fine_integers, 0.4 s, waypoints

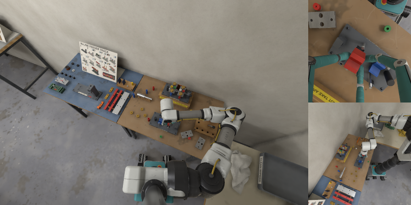R 400 -94 131, -2 -12 -99, 23 96 -12, 24, tips 0 -28 200, 12 8 200, -12 8 200. Base. Camera 41 -5 1171, 45 3 -89, 5 -100 0
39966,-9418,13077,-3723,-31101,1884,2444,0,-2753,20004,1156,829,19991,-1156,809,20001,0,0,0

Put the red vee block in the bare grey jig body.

41447,-9948,6683,-5280,-30899,1960,992,0,-944,19512,386,-517,19535,-488,-451,19575,6,13,-4
